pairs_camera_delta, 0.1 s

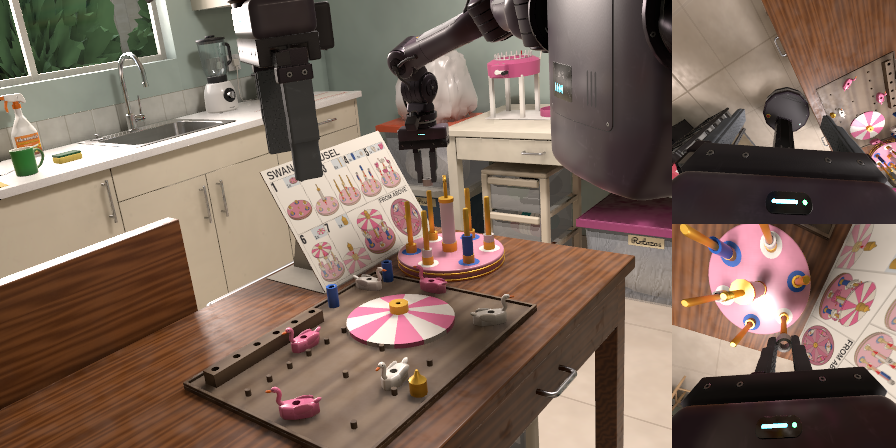R 213 -110 1541, 13 94 31, -95 3 31, 20. L -37 -62 550, 13 94 31, -26 -27 93, 110. Base. Camera 586, -13 -94 -31

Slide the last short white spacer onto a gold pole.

R: position x=+0 y=+5 z=+1 grip=-20 | L: position x=+0 y=+0 z=+0 | base forward=+0 left=+0 turn_left=+0.0
